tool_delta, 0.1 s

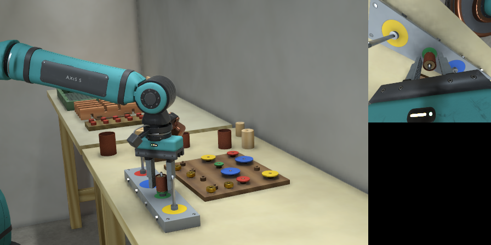R -79 457 1238, 0 100 0, -91 0 42, 41. Camera 517, -1 24 97, 100 5 0

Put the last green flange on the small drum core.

R499499482500500499500
